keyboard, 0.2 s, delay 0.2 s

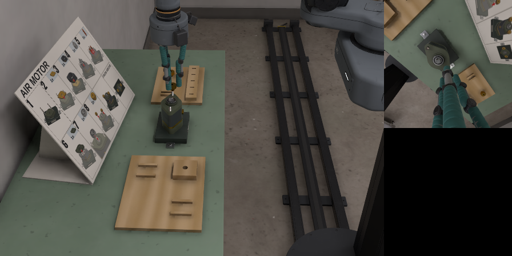R -69 747 1225, 1 100 0, -100 1 -1, 22. Base. Camera 874, -1 60 80, 100 2 0

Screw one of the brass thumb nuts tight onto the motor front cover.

> f2 x7
